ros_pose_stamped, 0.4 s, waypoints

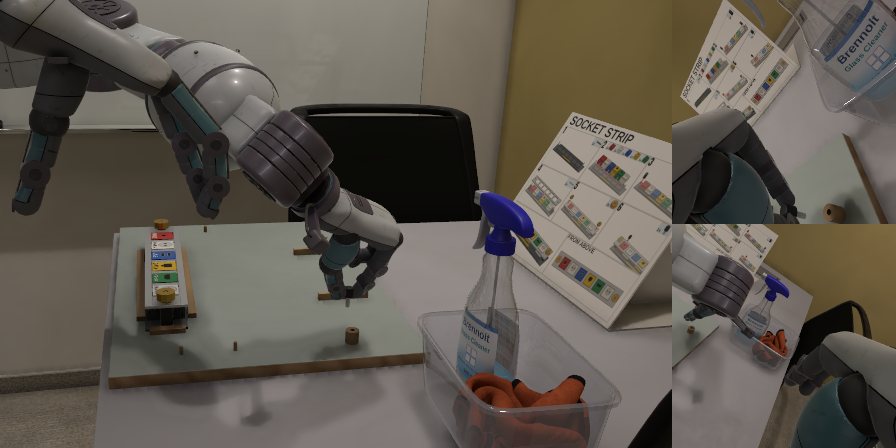R 613 -324 312, 0 0 -100, 100 0 0, 119, tips 21 -14 152, 30 130 154, 6 130 155. L 900 -51 99, -1 42 -91, -97 -21 -9, 1, tips 20 -39 153, 25 -67 155, 8 -54 83. Base. Camera 638 -946 487, 24 92 -31, 97 -24 5
right_pose: {position: {x: 0.6134, y: -0.3238, z: 0.3123}, orientation: {x: -0.707, y: -0.707, z: 0.000, w: 0.001}}
right_gripper: {position: 0.1190}
right_thumb: {thumb_x: 0.0213, thumb_y: -0.0136, thumb_z: 0.1519}
right_index: {index_x: 0.0299, index_y: 0.1296, index_z: 0.1536}
right_middle: {middle_x: 0.0058, middle_y: 0.1303, middle_z: 0.1545}
left_pose: {position: {x: 0.9002, y: -0.0513, z: 0.0990}, orientation: {x: -0.767, y: 0.605, z: 0.137, w: 0.166}}
left_gripper: {position: 0.0008}
left_thumb: {thumb_x: 0.0203, thumb_y: -0.0393, thumb_z: 0.1528}
left_index: {index_x: 0.0249, index_y: -0.0669, index_z: 0.1552}
left_middle: {middle_x: 0.0085, middle_y: -0.0540, middle_z: 0.0833}
base: {forward: 0.0000, left: 0.0000, turn_left: 0.000}

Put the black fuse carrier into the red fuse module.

right_pose: {position: {x: 0.6134, y: -0.3236, z: 0.3126}, orientation: {x: -0.707, y: -0.707, z: 0.000, w: 0.000}}
right_thumb: {thumb_x: 0.0212, thumb_y: -0.0135, thumb_z: 0.1519}
right_index: {index_x: 0.0300, index_y: 0.1295, index_z: 0.1536}
right_middle: {middle_x: 0.0057, middle_y: 0.1302, middle_z: 0.1545}
left_pose: {position: {x: 0.8529, y: 0.0205, z: 0.1260}, orientation: {x: -0.767, y: 0.604, z: 0.138, w: 0.164}}
left_gripper: {position: 0.0000}
left_thumb: {thumb_x: 0.0243, thumb_y: -0.0563, thumb_z: 0.1478}
left_index: {index_x: 0.0277, index_y: -0.0501, index_z: 0.1489}
left_middle: {middle_x: 0.0085, middle_y: -0.0549, middle_z: 0.0790}
base: {forward: -0.0001, left: 0.0002, turn_left: -0.001}
